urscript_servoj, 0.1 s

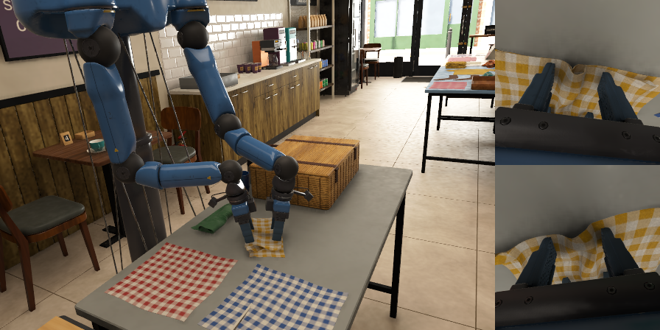R joints -26 -3 95 1 -81 -4, 418 -50 816, 17 9 -98, -49 87 0, 60. L joints -24 24 58 9 -89 -127, 494 -7 816, -16 -9 -98, 49 -87 0, 58. Torso joints 764. Base. Camera 992 -974 1451, -49 80 -34, 87 49 -7
servoj([-0.4475, -0.0586, 1.6556, 0.0139, -1.4063, -0.0613]) # right
rq_move(91) # right
servoj([-0.4205, 0.4260, 1.0163, 0.1525, -1.5520, -2.2196]) # left
rq_move(98) # left
set_torso([0.764])
set_base([0.000, 0.000, 0.0000])

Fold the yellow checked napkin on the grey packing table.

servoj([-0.4472, -0.0573, 1.6514, 0.0129, -1.4045, -0.0618]) # right
servoj([-0.4197, 0.4255, 1.0106, 0.1527, -1.5463, -2.2215]) # left
rq_move(90) # left
